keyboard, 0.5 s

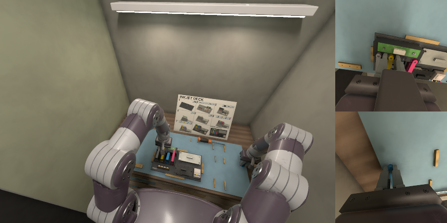R 490 809 332, 0 100 0, -95 0 32, 13. L -24 750 401, 0 100 0, 98 0 -22, 23. Base. Camera 836, 0 70 71, 100 0 0

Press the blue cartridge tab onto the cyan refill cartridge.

R> a1 r12 x13 L> a2 r14 z37
